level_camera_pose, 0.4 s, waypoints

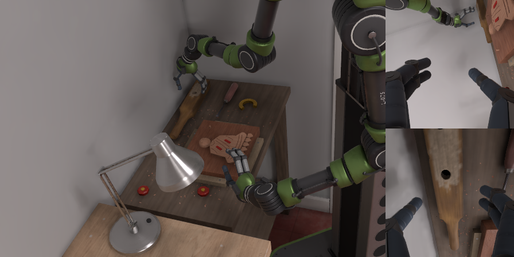R -196 1182 1738, 0 100 0, 94 0 -34, 94, tips 0 -55 145, 12 56 147, -12 56 147. L -55 1087 1155, -38 -18 91, -38 93 3, 61, tips 0 40 145, 12 -38 146, -12 -38 146. Base. Camera 1275, -10 63 77, 99 16 0
R451795684500600500594500466094t500500500i500500500m500500500 L486772539462482591462593503061t500500500i500500500m500500500 B500500500

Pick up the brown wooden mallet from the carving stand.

R451810685499600500594501467078t500510500i500492500m500492500 L486772539462482591462593503062
